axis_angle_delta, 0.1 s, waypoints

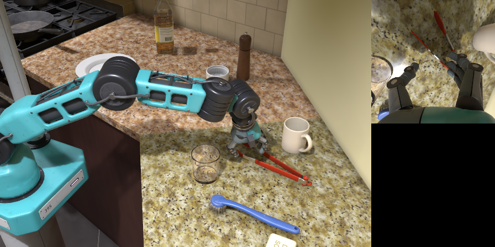R 604 340 63, 3 31 -95, 74 63 23, 55, tips 0 -35 122, 19 35 123, 0 35 123, -19 35 123. Camera 852 -510 808, -37 71 -60, 89 45 -3

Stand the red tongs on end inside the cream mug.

position: 1.8 0.9 0.0; rotation: -0.51 -0.62 0.60 10.8; gripper: 4.8; thumb: 0.0 0.6 0.0; index: 0.0 -0.4 0.0; middle: 0.0 -0.4 0.0; ring: 0.0 -0.4 0.0
